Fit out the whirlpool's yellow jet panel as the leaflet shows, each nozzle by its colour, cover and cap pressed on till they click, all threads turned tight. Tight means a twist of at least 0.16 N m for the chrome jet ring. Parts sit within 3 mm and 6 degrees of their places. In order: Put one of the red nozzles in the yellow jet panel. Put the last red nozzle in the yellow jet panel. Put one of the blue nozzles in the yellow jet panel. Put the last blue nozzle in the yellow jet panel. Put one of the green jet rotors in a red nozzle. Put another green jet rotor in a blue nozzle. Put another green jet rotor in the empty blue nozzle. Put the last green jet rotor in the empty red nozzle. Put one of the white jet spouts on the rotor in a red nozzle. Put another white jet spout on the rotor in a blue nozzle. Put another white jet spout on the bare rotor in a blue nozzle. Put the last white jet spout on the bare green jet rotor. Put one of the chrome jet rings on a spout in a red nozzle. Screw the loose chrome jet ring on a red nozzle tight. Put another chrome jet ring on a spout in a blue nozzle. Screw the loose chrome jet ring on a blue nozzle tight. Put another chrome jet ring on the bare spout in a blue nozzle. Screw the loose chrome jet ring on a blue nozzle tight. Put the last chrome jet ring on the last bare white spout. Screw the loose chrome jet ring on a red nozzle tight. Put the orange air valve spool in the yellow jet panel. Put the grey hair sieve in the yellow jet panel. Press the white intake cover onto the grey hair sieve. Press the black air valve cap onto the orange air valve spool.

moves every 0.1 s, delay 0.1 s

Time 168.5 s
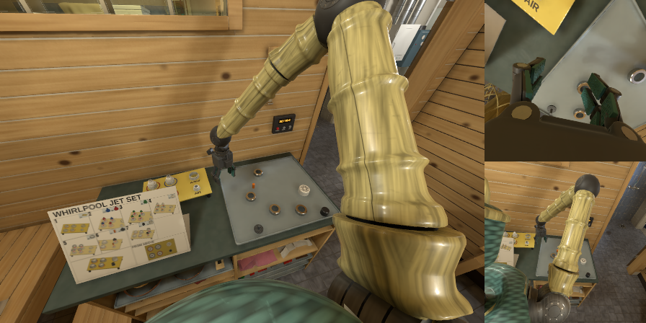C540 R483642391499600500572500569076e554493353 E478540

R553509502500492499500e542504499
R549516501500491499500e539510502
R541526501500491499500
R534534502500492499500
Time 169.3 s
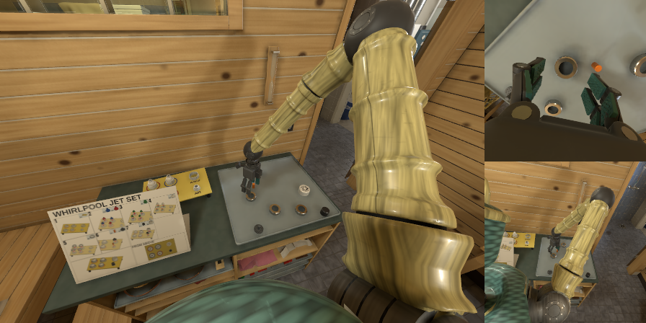C540 R511662392500600500556501583077e571503358 E478540

R501508500501499500500e497505504
Re498500501
hold
R500500499
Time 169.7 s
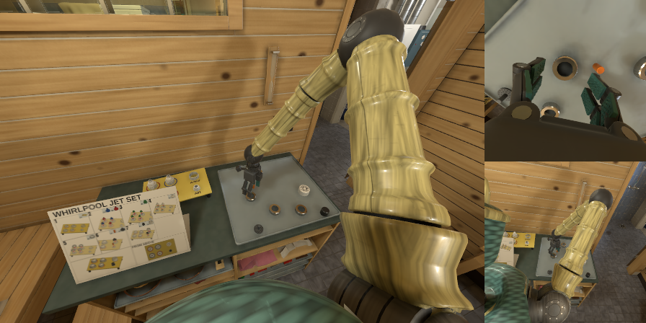C540 R512665392500600500554500584077e570506361 E478540

R500501500
R500505500
R499511500
R499520499
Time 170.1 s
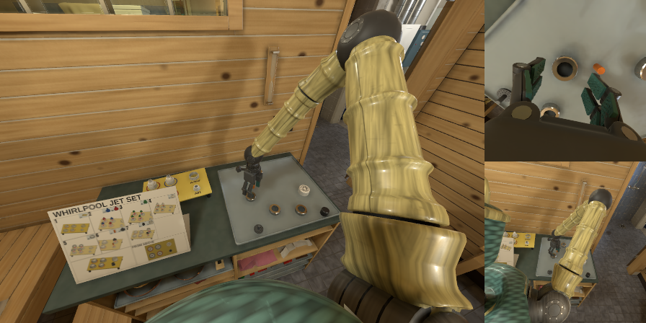C540 R512668392500600500555500584076e568507362 E478540

R499525500
R499524500
R500520500500500500500
R500513499
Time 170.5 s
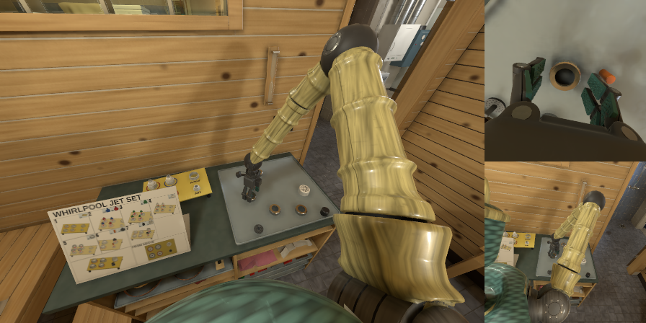C540 R512678392500600500554500584077e562513366 E478540

R500507500
hold
hold
R500499500500500500474
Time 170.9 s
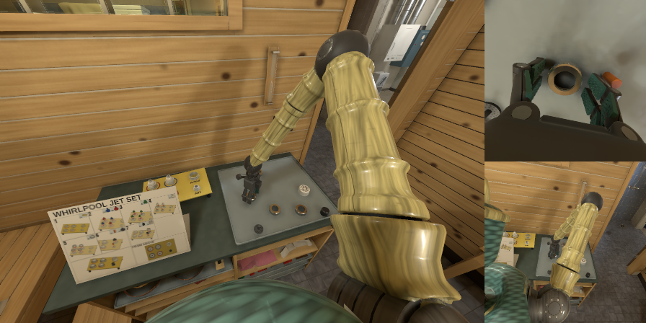C540 R512680392500600500554500584077e561514367 E478540

hold
hold
hold
hold
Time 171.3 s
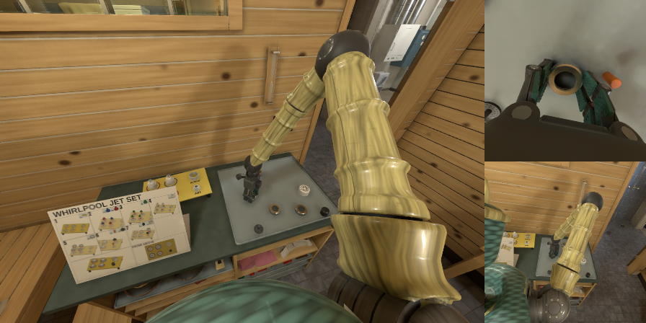C540 R512680392500600500554500584055e561514367 E478540

hold
hold
R499500499
hold
R499500499
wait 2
R500494500
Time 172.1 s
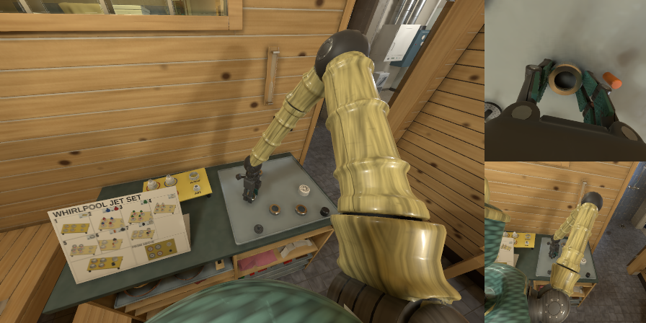C540 R512680392500600500554500584055e560514367 E478540

R500486499e510493494
R498474499500497500500e518487490
R496464499500493500500e523483486
R490456500500487500500e526482485
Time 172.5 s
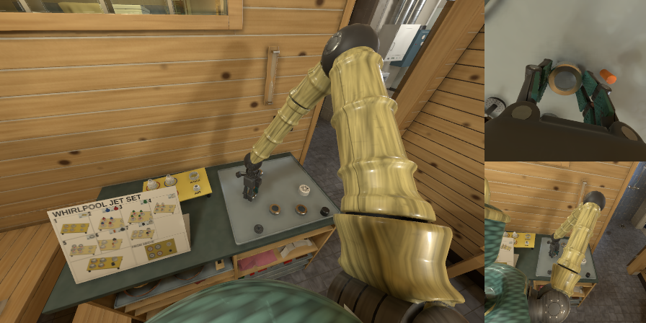C540 R511672391500600500552500586055e567508363 E478540

R483455501500481500500e524486486
R473461502500476500500e514492492
R464470503500473500500e502500499
R455480504500472500500e489505506
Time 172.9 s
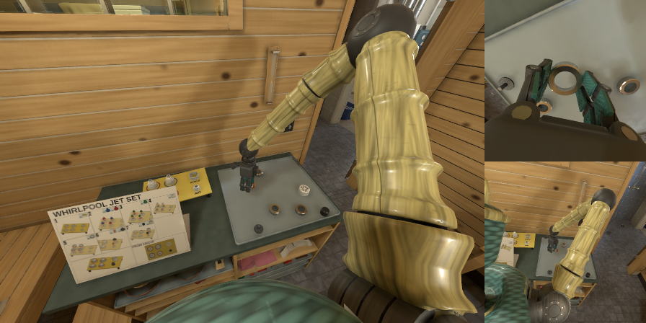C540 R504656392500600500529500596055e573504359 E478540

R450488504500472500500e479511511
R447494504500472500500e473515514
R445498504500472500500e470518515
R444499505500472500500e467519515
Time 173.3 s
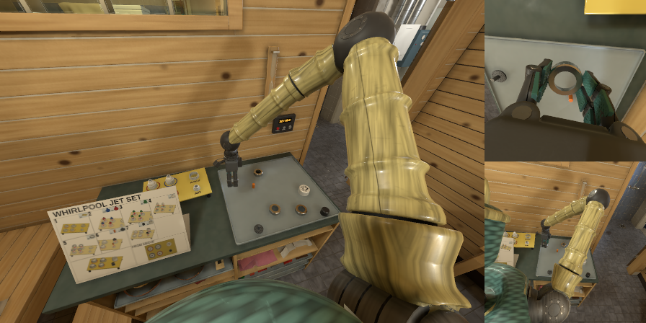C540 R484650394500600500487500599055e565508363 E478540

R444500505500472501500e466519514
R444500504500472501500e466519512
R445500504501472501500e466521511
R445499504501472501500e465521509
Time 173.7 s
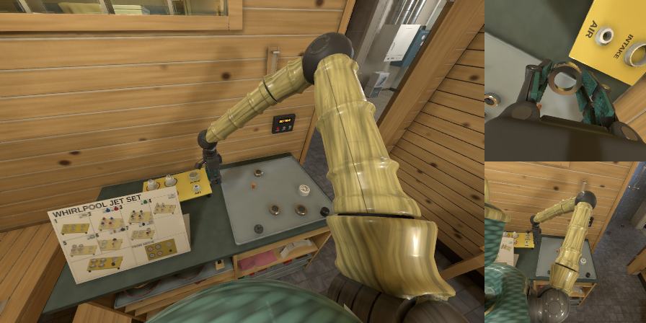C540 R457650396501600499443501582055e547519370 E478540

R445499505501472501500e464521508
R445500505501472501500e463523507
R445500504500472501500e462524505
R446500504500472500500e461524503
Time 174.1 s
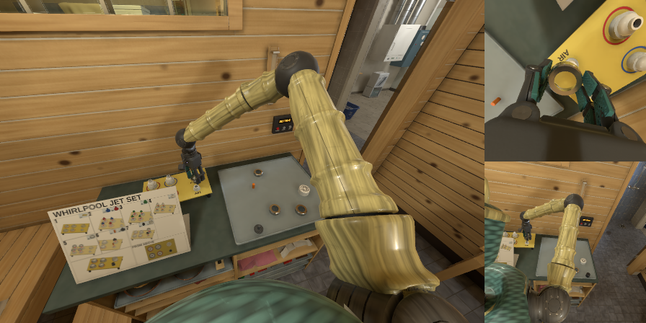C540 R433650398501600500414501552055e530529373 E478540

R445500505501472500500e460525501
R445500505501473501500
R446501504501473501500
R445500505501472501500
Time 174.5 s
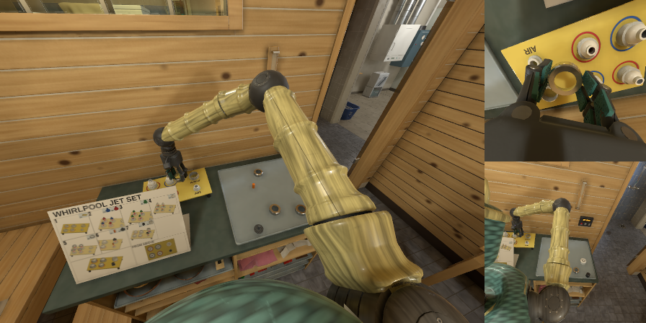C540 R409649400501600499401501513055e512539372 E478540

R445500504501471501500e455530493
R446502504501472501500
R450505505501473501500
R457507504501475500500
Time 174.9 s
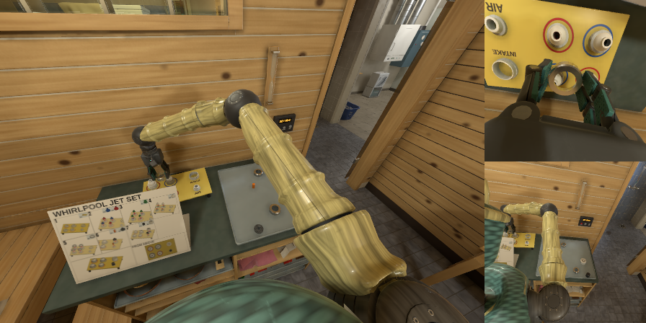C540 R386650401500600499404500471055e493552368 E478540

R465508503501478500500
R476507502501485501500
R487505502501491501500
R495502501501496501500
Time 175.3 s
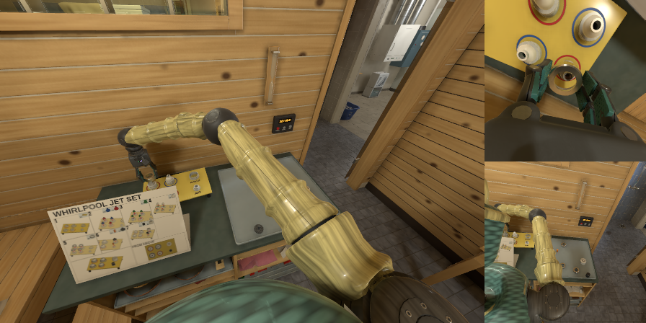C540 R373653402500600499416500445055e481560363 E478540

hold
hold
hold
R500503500
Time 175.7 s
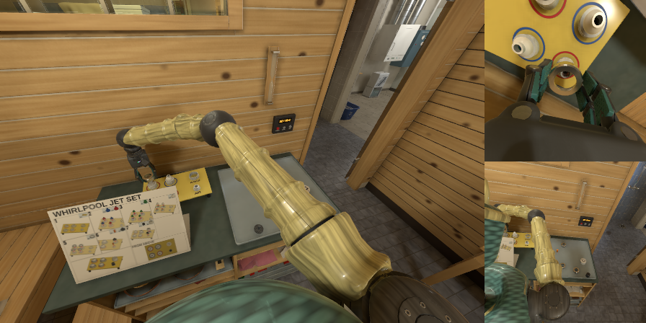C540 R372654402500600500417500444055e481561363 E478540

R500506500
R500511500e499509501
R500515500e499512501
R500518500
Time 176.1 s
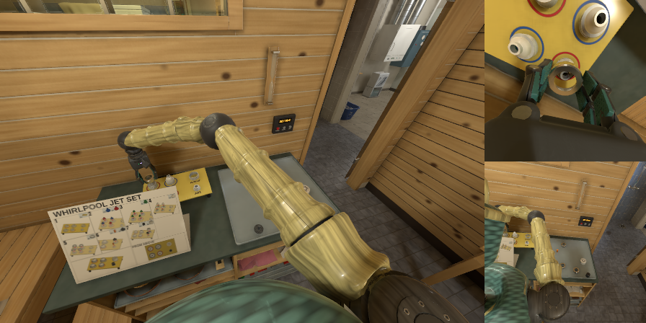C540 R372658402500600500417500444055e481564363 E478540

R500517500
R500513500
R500510500
R500507500
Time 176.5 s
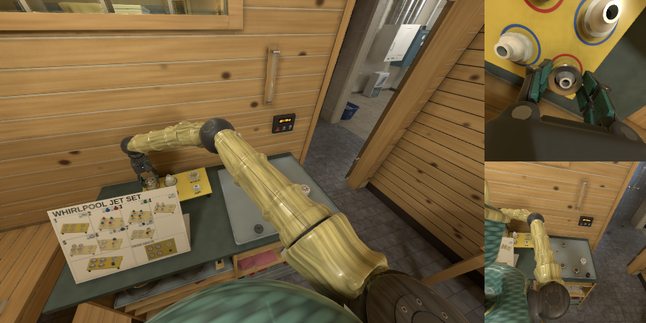C540 R372664402500600500417500444055e480567363 E478540

R500505500
R500504500
hold
R500505500
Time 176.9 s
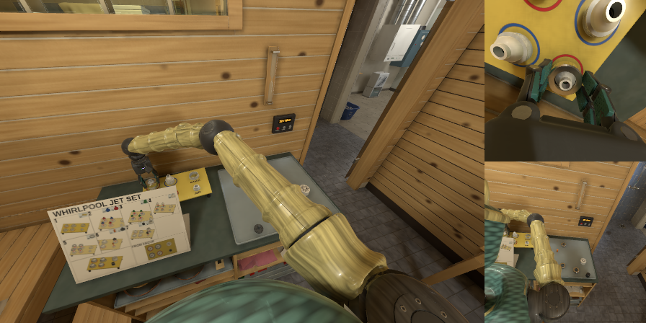C540 R372665403500600500417500444055e479568363 E478540

hold
hold
R500504500501508500500
R499504500501518500500
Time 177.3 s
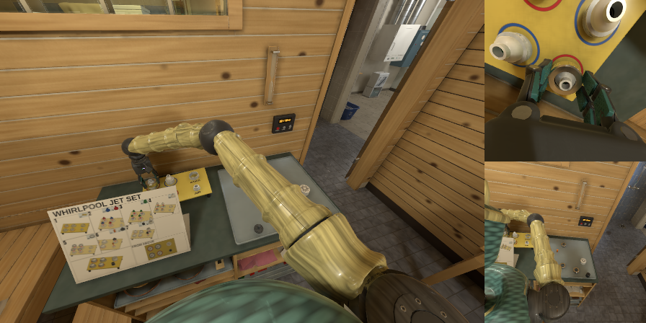C540 R372665403500600500415500447056e479568363 E478540

R499504500500529500500e497501499
R499503500500539500500e498500499
R499503500500547500500
R499503500500551500500
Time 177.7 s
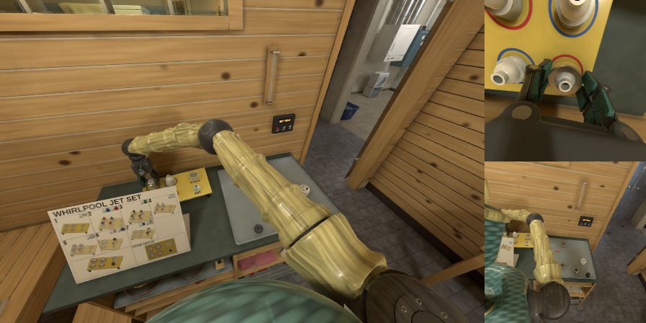C540 R372666402500600500400500498056e478567362 E478540

R499502500500553500500
R499501501500553500500e494495496
R499501501500554500500
R499501500500553501500
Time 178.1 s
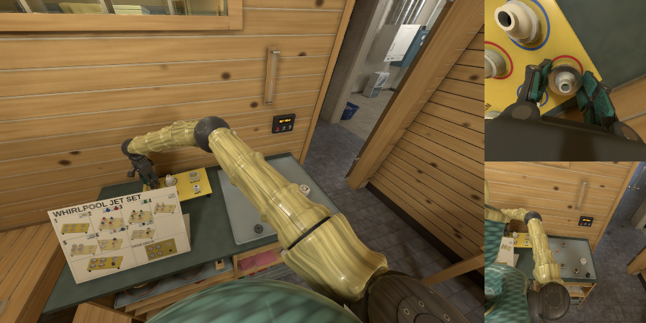C540 R372665402500600500428500569055e476563360 E478540

R499501500500553500500e495494496
R499501500500553500500
R499501500500553500500
R499501500500553500500
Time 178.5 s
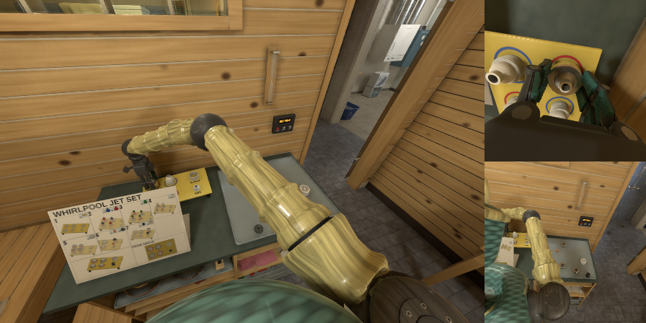C540 R372666402500600500498500600055e473560358 E478540

R499501500500553500500e494493494
R499501500500553500500
R499501500500553500500
R499501500500553500500e493494493
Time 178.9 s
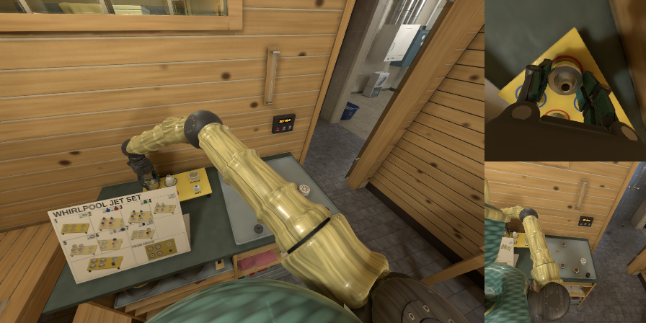C540 R372666402500600500569500573055e470557355 E478540

R499501500500554500500
R499501500500553501500
R499501500500553501500
R499501500500553500500e492495492
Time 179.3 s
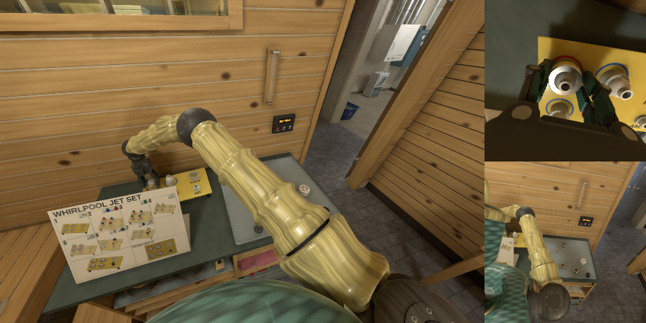C540 R372666402500600500600500503055e467553352 E478540

R499501500500553500500
R499501500500552500500
R499501500500548500500e494497494
R499501500500542500500e498500499
